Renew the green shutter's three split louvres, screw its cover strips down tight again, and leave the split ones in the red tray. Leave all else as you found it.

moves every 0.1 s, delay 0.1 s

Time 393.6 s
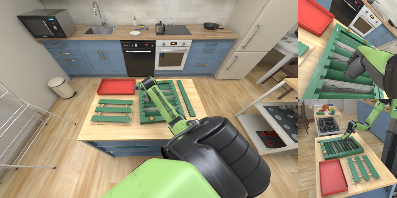C552 R500647370505597477513523597006t515531625i515561626m507543574r490540566e536621302 E465552

R460498488498481503500
R460499488498481503500
R460499488498481503500
R461499487498482503500
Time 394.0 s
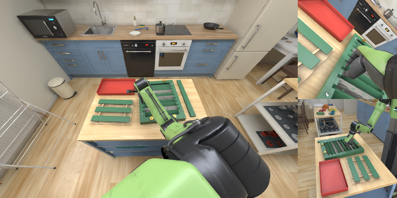C552 R484647365508597476485525596006t515531625i516561626m507543575r490540566e525623299 E465552

R461498487499482503500
R462498487499481503500
R466499488499483502500
R471499490499486502500
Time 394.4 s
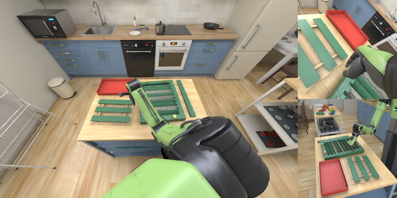C552 R469646360511597476459526588006t515531625i516561626m507543575r490540566e514622297 E465552

R482499494500492501500
R493500497
hold
R500500499500500500500
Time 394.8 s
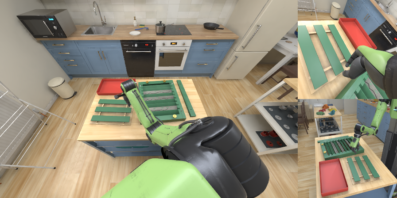C552 R463646358512597477450526583006t515531625i516561626m507543575r490540566e511621296 E465552

B500500499
B500500491
B500500477
R501500500 B500500460
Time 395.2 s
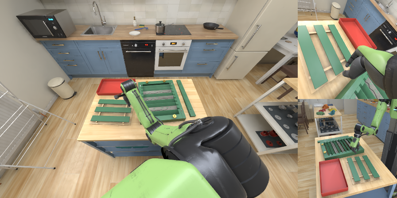C552 R463646357512597477450526583006t515531625i516561626m507543575r490540566e512621296 E465552

R502500501 B500500446
B500500435
R501499500 B500500429
B500500427
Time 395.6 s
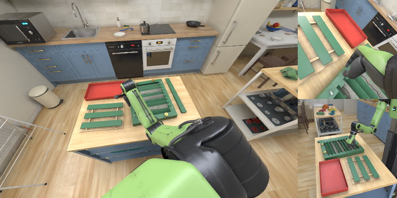C552 R463646358512597477450526583006t515531625i516561626m507543575r490540566e513621296 E465552

B500500430
B500500436
B500500447
B500500460
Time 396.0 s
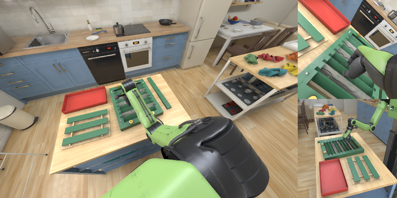C552 R463646358512597477450526583006t515531625i516561626m507543575r490540566e512621296 E465552

R499500500 B500500476
hold
R498500500
hold
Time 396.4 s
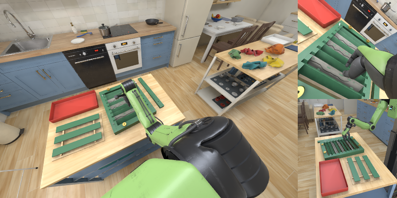C552 R463646358512597477450526583006t515531625i516561626m507543575r490540566e510621296 E465552

R500500500
hold
hold
hold
R501520500
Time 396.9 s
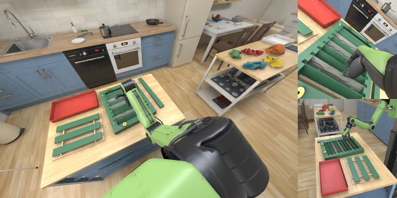C552 R463646358512597477450526583006t515531625i516561626m507543575r490540566e510621296 E465552

R503537500
R505537497
R504523496
R504514494
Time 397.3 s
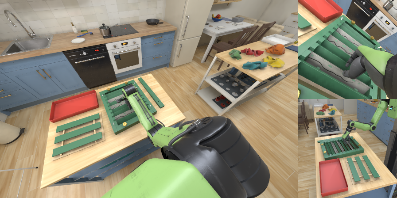C552 R464658357513596477451526583006t515531625i516561626m507543575r490540566e514624292 E465552

R504509493
R503507494
R502505496
R501503498
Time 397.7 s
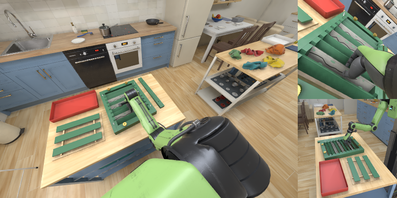C552 R465662355512597477450526583006t515531625i516561626m507543575r490540566e515625289 E465552

R501501499
hold
Rt500505500i500496500
Rt500506500i500495500
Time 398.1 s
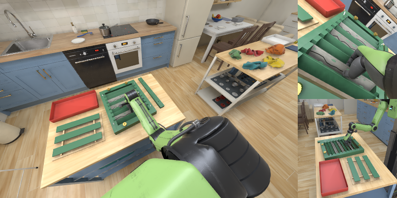C552 R466662354512597477450526583005t515532625i515561626m507543575r490540566e516626289 E465552

Rt500506500i500494500
Rt500502499i500498499
Rt501506498i501494498m500500499r500500499
Rt501510496i502491496m500500497r500500497
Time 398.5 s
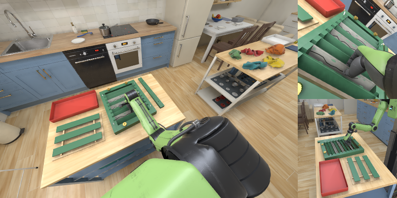C552 R466662354512597477451526583000t515535625i516558626m507543574r490540566e516626289 E465552

Rt501512496i502488496
Rm500500497r500500497
Rm500500497r500500497
Rm500500497r500500497
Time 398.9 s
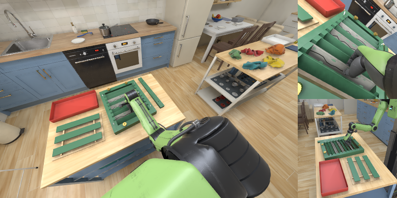C552 R466662354512597477451526583000t515537624i516557625m507544571r490540562e516626289 E465552

Rm500500497r500500497
R500500500499500500500
R499499501496500497500m500500497r500501497
R498499502491500494500
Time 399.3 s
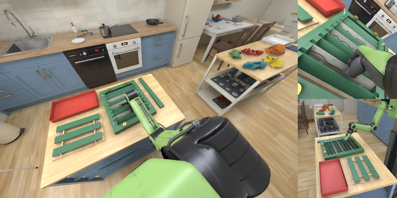C552 R466662354514596475451529582000t515537624i516557625m507544567r490541559e515625290 E465552

R497499504489500492500m500500497r500501498
R497498504488500492500
R498498504489500492500m500501497r500501499
R498497504490500493500
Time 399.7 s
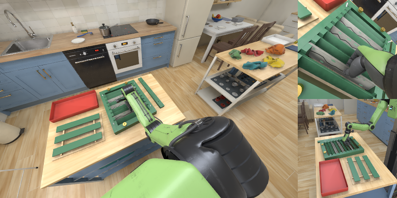C552 R465662355524588459455547576000t515537624i516556625m507544564r490542557e508619299 E465552

R498497504492500495500
R498496504495500497500
R498496504
R497494505
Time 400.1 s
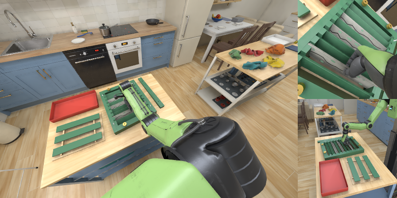C552 R465660356529583453458556572000t515538624i516556625m507545563r490542556e505615304 E465552

R497495504500500500500
R498496504
R498496503
R498496503
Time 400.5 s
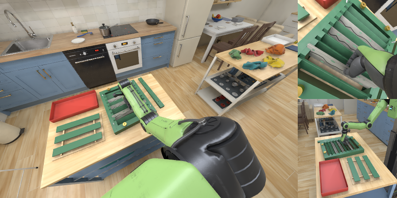C552 R464658358529583453458556572000t515538624i516556625m507545563r490542556e504613306 E465552

R498497502
hold
hold
hold
R499498501
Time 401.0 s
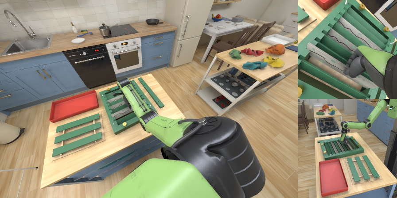C552 R463658359529583453458556572000t515538624i516556625m507545563r490542556e503612307 E465552

R498496503
R497495505
R497494506
R497493506
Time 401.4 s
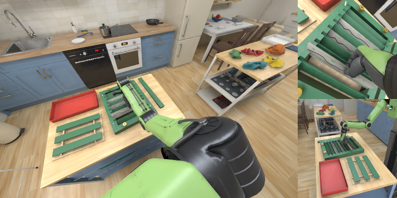C552 R462656360529583453458556572000t515538624i516556625m507545563r490542556e502611308 E465552

R497493505
R497493505
R497492505
R497490504
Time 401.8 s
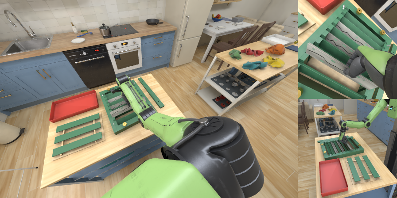C552 R461653362529583453458556572000t515538624i516556625m507545563r490542556e501608310 E465552

R498488503
R499488502t502509497r500501499
R500488500
R500486500
